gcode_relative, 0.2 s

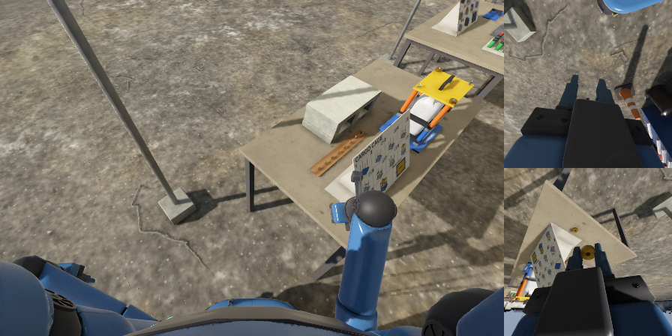R 387 -262 277, 36 -6 -93, -4 100 -8, 26. L 201 485 166, 1 3 -100, -100 -5 -1, 36. Base. Head 0 54. Camera 103 0 910, 58 0 -81, 0 -100 0

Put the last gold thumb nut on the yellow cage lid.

T1 G91 G1 X0.0 Y0.0 Z0.0 A0.0 B0.0 C0.0 S0.0
M100 (base) -6.3 -55.0 1.3
